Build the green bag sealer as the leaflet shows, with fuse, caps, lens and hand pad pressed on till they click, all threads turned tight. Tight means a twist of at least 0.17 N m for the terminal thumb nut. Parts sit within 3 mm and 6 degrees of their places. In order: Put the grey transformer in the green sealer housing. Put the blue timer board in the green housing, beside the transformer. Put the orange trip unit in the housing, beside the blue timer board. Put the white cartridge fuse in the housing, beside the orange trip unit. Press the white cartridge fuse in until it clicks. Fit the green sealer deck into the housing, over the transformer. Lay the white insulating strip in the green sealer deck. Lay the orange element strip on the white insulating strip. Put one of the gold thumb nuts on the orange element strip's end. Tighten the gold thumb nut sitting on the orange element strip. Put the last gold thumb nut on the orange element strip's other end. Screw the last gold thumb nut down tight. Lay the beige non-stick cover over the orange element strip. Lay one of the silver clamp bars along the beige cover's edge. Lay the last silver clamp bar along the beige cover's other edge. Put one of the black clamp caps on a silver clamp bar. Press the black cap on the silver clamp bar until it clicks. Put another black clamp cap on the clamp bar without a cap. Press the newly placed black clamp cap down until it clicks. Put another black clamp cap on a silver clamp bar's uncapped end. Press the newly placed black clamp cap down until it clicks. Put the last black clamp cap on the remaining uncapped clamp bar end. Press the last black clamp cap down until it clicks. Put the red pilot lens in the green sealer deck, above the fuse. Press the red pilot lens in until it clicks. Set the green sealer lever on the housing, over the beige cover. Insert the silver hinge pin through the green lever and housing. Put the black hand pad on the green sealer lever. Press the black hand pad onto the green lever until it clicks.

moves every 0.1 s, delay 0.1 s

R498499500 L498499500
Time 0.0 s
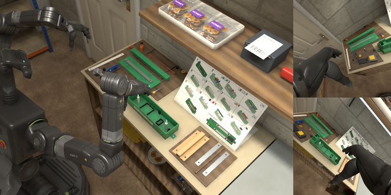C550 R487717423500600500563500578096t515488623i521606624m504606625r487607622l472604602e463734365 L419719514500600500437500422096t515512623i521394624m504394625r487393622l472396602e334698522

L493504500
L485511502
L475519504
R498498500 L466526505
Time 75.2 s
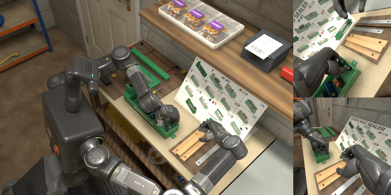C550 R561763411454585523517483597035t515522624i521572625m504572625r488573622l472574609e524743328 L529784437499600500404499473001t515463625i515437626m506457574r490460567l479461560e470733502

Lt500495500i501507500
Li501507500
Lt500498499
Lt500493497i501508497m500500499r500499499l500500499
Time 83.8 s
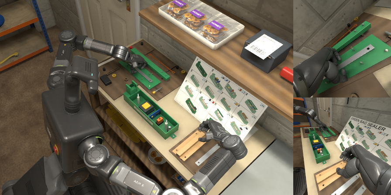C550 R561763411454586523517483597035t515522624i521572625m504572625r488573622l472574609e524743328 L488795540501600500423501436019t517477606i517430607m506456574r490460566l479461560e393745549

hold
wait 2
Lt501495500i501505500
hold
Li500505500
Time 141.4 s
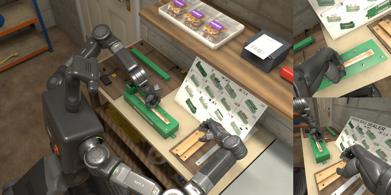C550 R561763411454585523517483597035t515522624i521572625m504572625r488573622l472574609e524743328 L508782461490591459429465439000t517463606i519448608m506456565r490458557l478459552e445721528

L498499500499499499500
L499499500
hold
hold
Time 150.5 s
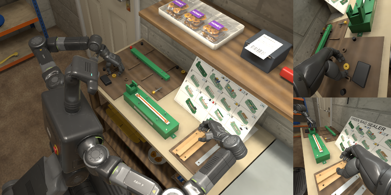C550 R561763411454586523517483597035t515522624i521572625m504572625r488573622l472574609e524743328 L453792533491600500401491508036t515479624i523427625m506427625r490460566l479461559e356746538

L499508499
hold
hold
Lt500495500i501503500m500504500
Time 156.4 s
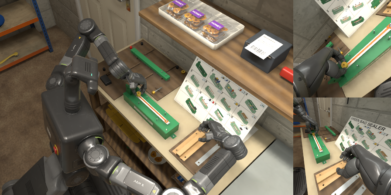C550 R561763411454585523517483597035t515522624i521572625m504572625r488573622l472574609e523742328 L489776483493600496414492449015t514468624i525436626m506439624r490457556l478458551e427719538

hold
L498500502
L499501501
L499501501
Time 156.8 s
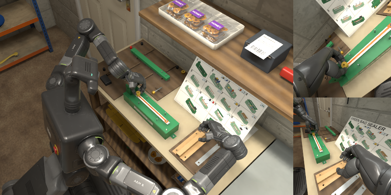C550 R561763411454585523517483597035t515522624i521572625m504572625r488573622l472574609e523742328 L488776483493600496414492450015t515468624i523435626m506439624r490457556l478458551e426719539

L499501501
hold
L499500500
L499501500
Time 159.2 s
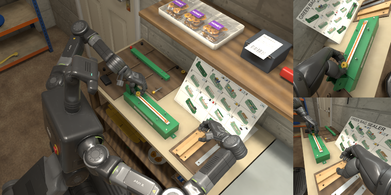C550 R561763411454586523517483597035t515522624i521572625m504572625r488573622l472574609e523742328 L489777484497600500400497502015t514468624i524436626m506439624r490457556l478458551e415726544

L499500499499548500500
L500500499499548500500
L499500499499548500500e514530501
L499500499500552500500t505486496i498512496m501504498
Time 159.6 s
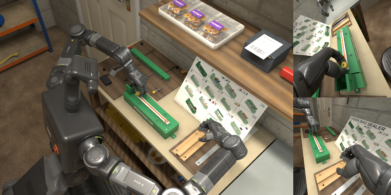C550 R561763411454585523517483597035t515522624i521572625m504572625r488573622l472574609e523742328 L489777484498600502422497563015t513468624i524436626m506439624r490457556l478458551e410733547

L499500499500556500500
L498500498500559500500
L497500498500561501500
L497500499500560501500e548506480
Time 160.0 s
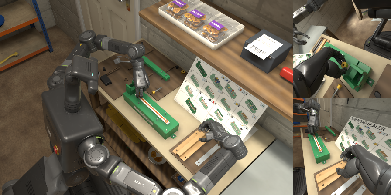C550 R561763411454585523517483597035t515522624i521572625m504572625r488573622l472574609e523742328 L490777483500600503489497599015t514468624i524437626m507439624r490457556l478458551e422743545

L497500499500560501500e547498477
L496500500500560500500
L496500500501560500500t504486496i498510497m500503499e539485474
L496500501501553500500t502494499i499504499m500501500e530475477
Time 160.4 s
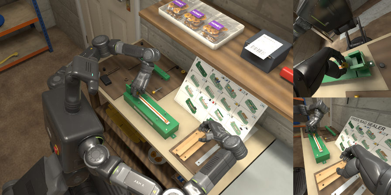C550 R561763411453585523517483597035t515522624i521572625m504572625r488573622l472574609e523742328 L489778483502600502557497582015t514469624i524437625m507439624r490457556l478458551e440743536

L497500502501540501500t500499500i500499500m500499500e521478482
L497500502501516501500t500501500i500498500m500498500
L498499502501491500500i500497500m500497500
L498498502501467500500t500501499i500497500m500497500
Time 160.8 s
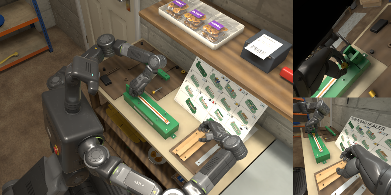C550 R561763411454585523517483597035t515522624i521572625m504572625r488573622l472574609e523742328 L489778483502600500591498542020t514472625i524436625m507438624r490457556l478458551e448737530

L499497501501451500500t500502499i500496500m500496500e471498520
L499496501500443500500t501505500i500496500m500495501r500500503l500502504
L499496501500441499500t502505500m500495501r500501504l500501503e456495524
L499497501500439499500t501503500r500502507l501502506e453494522
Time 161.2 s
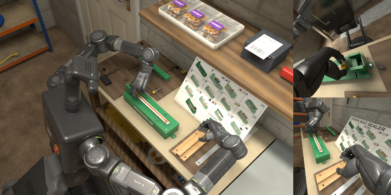C550 R561763411454585523517483597035t515522624i521572625m504572625r488573622l472574609e523742328 L489777483501600503545497589028t514475624i524431625m507433624r490458558l478459553e438736537

L499498500500439500500t501500500r500501504l501500503
L499499500500441500500t500499500r500499503l500500503e455489514
L499499501500442499500r500500502l500500502
L498499502500445499500r500500502
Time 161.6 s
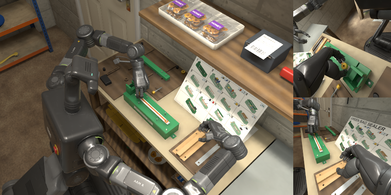C550 R561763411453585523517483597035t515522624i521572625m504572625r488573622l472574609e523742328 L489777483498600503466496594028t514474624i524430625m507431625r490458563l478460557e420733544

L499498501499449498500e473481502
L499498500499453499500r500501501l501500501
L499499499500455499500r500501501
L499500500500455500500
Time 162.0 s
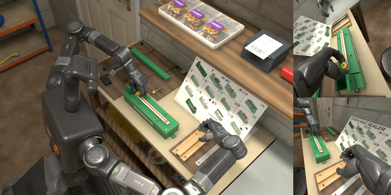C550 R561763411454585523517483597035t515522624i521572625m504572625r488573622l472574609e523742328 L489777484497600501413497550030t513475624i524430625m507431625r490459565l478460559e409726545

L498502499500454500500t504497501i500505500m500504501r500500501l500501501
L497502499500450500500t503497501e528496493
L498501500500449499500i500506500m500505500e539500489
L500501500500455499500t500495500i500506500m500506500
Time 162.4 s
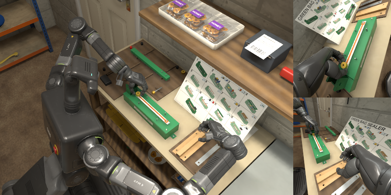C550 R560763411454586523517483597035t515522624i521572625m504572625r488573622l472574609e523742328 L488777483497600499401497487022t515471625i524434626m507434626r490460566l478461560e414720543

L500500500501469499500t500499499i499501499m500502499
L499499500501494500500t501493498i499502499m500503499r500500499l501500499
L498499501500518501500t502487496i499504498m499505497r500500497l501500497
L498499501499537501500t503484495i499506498m499506497
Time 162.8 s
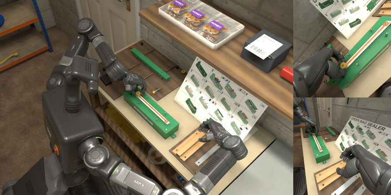C550 R561763411453585523517483597035t515522624i521572625m504572625r488573622l472574609e523742328 L489778483498600499409498459018t515470624i524436625m507436625r490460566l479461559e424719539

L499499501500546500500t501491497i499504499m500504498r500500497l501500497e466520516
L499499500500549499500t500490497i499506498m500505498r500500497l501499497
L499499500500548499500t499488496i499507498m500506498
L499499500499547500500t499487496i499508498r500500497l500500498e489514505
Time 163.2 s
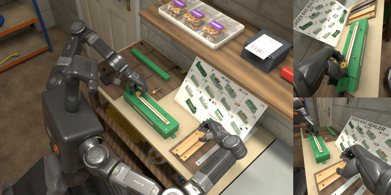C550 R561763411454586523517483597035t515522624i521572625m504572625r488573622l472574609e523742328 L489778483497600501402497520016t517468624i524437625m506437625r490460561l479461555e413726545

L499499500499546500500r500499497l500500498
L499499500500546500500t499487496l500500498e509509500
L499499500500549499500i499507498r500499497l500499498
L499499500500553500500
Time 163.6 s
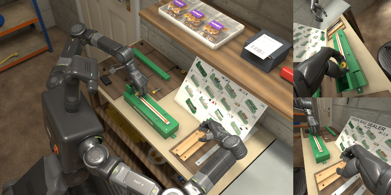C550 R561763411454586523517483597035t515522624i521572625m504572625r488573622l472574609e523742328 L489778483497600502427497569016t516468624i524437625m506437625r490459559l479460553e411731546

L499499500500556500500e537514492
L499499499500559500500r500499499l500499499
L499499499500560500500e547507483
L498499499500560500500
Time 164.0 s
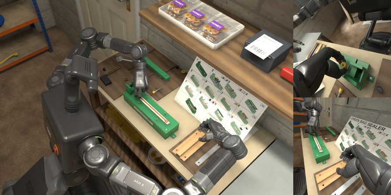C550 R561763411454586523517483597035t515522624i521572625m504572625r488573622l472574609e523742328 L489778483500600503505497600016t516468624i524437625m506437625r490458557l478459551e424737543

L498499499500560500500t499486496r499499499e546501476
L498499499500560500500e543498473
L498499499501554500500t500493498i499503499m500503499e534487475
L498499500501544500500t500499500i500499500m500499500r501501500e524479479
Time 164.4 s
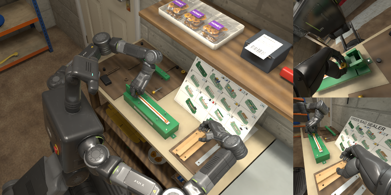C550 R561763411454586523517483597035t515522624i521572625m504572625r488573622l472574609e523742328 L489778483502600501576498564016t515469624i524438625m506438625r490457556l478459551e442738535

L498499500501528500500t500500499e515481485
L498499500501513500500t499501500i500498500m500497500
Lt499501500i500498500m500497500
Lt499501500i500497500m500497500
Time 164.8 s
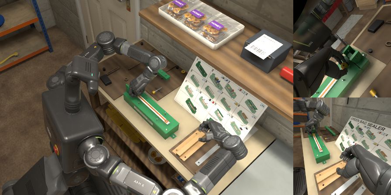C550 R561763411454585523517483597035t515522624i521572625m504572625r488573622l472574609e523742328 L489778483502600501594498535021t516472624i524436625m506436625r491458556l478459551e449732529

Lt499502499i500496500m500496500
Lt499502499
hold
L499499501t500501500i500499500r500501502l500501503
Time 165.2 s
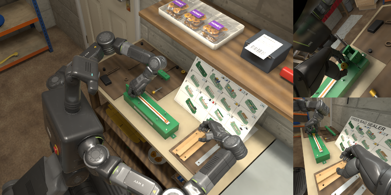C550 R561763411454585523517483597035t515522624i521572625m504572625r488573622l472574609e523742328 L489778483502600501594498535027t515474624i524432625m506431625r491458556l478459551e449732528

L499500502t500501501r499501506
Lt500501501i500499501r499501505l501502504
L498499501l501501504
Lt500501500i500499500m500499500r500500502l500500503
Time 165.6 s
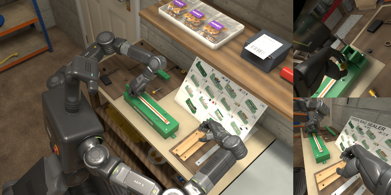C550 R561763411454585523517483597035t515522624i521572625m504572625r488573622l472574609e523742328 L489778483502600501594498535029t515476624i524431625m506431625r490460561l479461555e449732529

Lr500500502l500500503
L499499500500498499500r500500502
L499499500500489499500r500500502l500500502
L499499501500476500500r500500502e488498509
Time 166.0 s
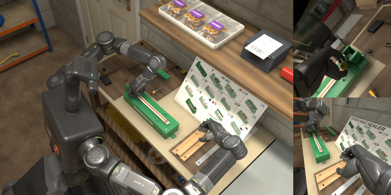C550 R561763411454585523517483597035t515522624i521572625m504572625r488573622l472574609e523742328 L489778483502600501593497536031t515476624i524430625m506430625r490460563l478461558e448732529

L498498501499460500500r500500502
L498496501499448500500l501500501e467497522
L498496500500443499500e461496523
L499496500500441500500e456494522
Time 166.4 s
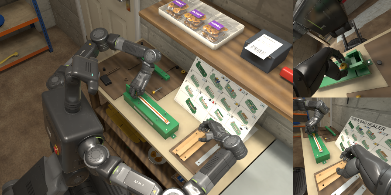C550 R561763411453585523517483597035t515522624i521572625m504572625r488573622l472574609e523742328 L489778483502600502565497576031t515476624i524430625m506430625r490460566l478461559e440731535

L499497500500440499500e452493520
L499499500499440499500
L499499500499442499500e456487511
L498500501499443500500e461478504
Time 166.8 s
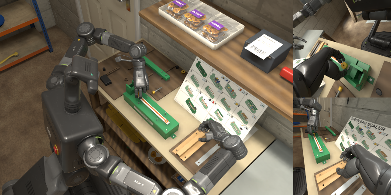C550 R561763411454585523517483597035t515522624i521572625m504572625r488573622l472574609e523742328 L489777483499600503478497598028t512474624i524430625m506430625r490460566l479461560e422728543

L497499502500447499500t504504501
L498498501500453498500e477472495
L498499499500458499500t500501500
L499500499499459500500t499500500
